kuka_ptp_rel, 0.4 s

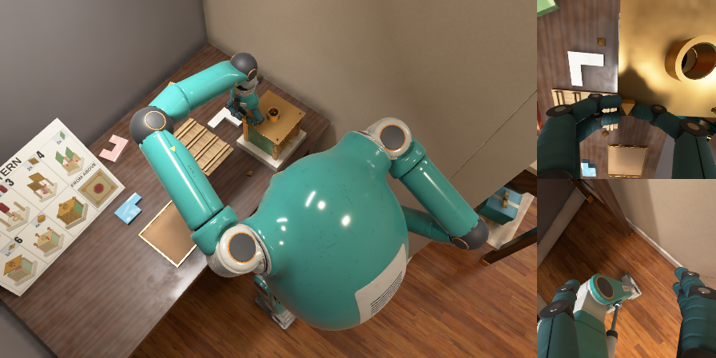R joints -52 12 -14 124 -4 -26 134, 36 -259 577, 40 -1 -91, -54 -81 -23, 126, tips 0 -75 146, 12 74 147, -12 74 147. L joints 131 28 -89 93 -69 78 -80, 409 -90 955, 0 0 -100, -98 -19 0, 12, tips 0 15 130, 12 -14 131, -12 -14 131. Torso joints 418. Base. Camera -144 363 2012, 30 -31 -90, -68 -74 3

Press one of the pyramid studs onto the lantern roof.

L: PTP_REL {A1 -0.21, A2 -0.12, A3 -0.13, A4 0.00, A5 -0.21, A6 -0.18, A7 0.05}
L: GRIP(19.3)
L: SET_thumb({thumb_x 0.0, thumb_y 21.5, thumb_z 11.0})
L: SET_index({index_x 0.0, index_y -19.2, index_z 8.6})
L: SET_middle({middle_x 0.0, middle_y -18.9, middle_z 9.2})
